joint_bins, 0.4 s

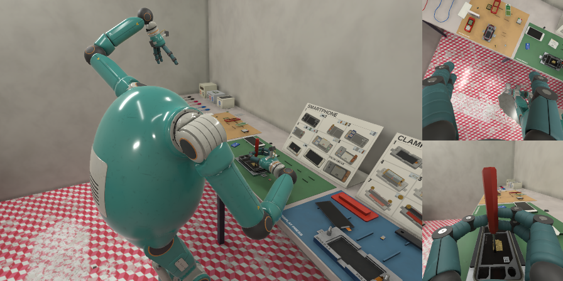R joints 27 23 -17 88 115 -55 6, 475 -18 93, 22 98 3, 98 -22 -2, 10, tips 0 -14 129, 12 13 131, -12 13 131. L joints 79 130 -35 102 -61 96 -72, 311 500 478, 42 5 -91, 14 -99 1, 126, tips 0 75 145, 12 -74 147, -12 -74 147. Torso joints 471. Base. Camera -296 -726 626, 53 74 -42, 81 -59 -2

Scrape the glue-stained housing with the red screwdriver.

132 123 125 124 125 131 128 0 128 128 128 128 128 128 128 128 128 128 128 128 128 128 128 128 255 128 128 128 128 128 128 128 128 128 128 128 128 128
